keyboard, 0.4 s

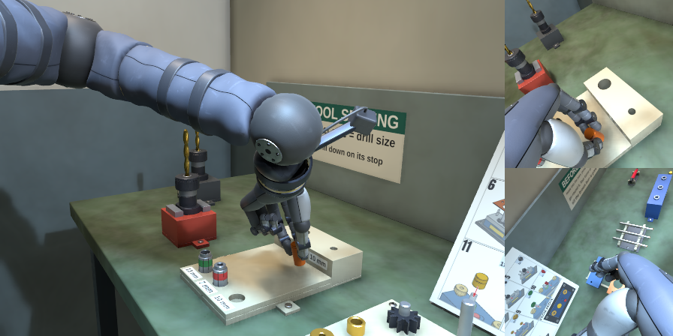R 296 -50 95, 32 66 68, 67 35 -65, 96, tips 15 -12 123, 21 106 124, 4 106 125, -13 107 122, -28 104 102. L 64 248 549, 26 96 9, 34 0 -94, 8, tips 16 -33 124, 24 -55 125, 7 -57 125, -10 -40 60, -21 -40 54. Camera 1169, 0 24 97, 100 -1 0

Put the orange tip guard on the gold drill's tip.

L> a36 r57 w35 q1 x8 thumb 0 -1 0 middle 0 1 -1 ring 0 0 -1 little 0 -1 -1
